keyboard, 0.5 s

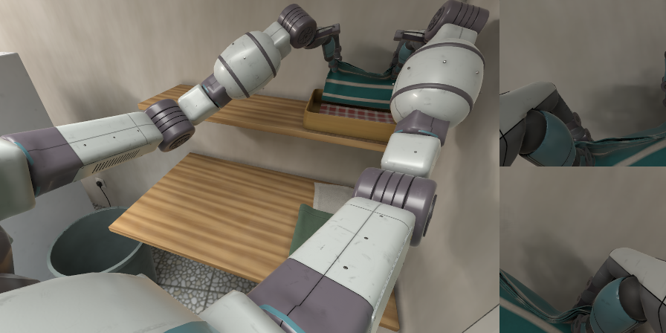R 481 170 811, 7 88 46, 27 -47 84, 1, tips 22 44 154, 30 65 155, 6 66 155. L 300 167 876, 51 81 27, -37 49 -79, 0, tips 23 -44 154, 32 -63 155, 6 -62 154. Base. Camera 1504, 1 57 82, 100 -2 0

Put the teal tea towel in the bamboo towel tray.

R> a4 f28 s14 k2 j1 x1 L> a5 f29 s14 k2 j1
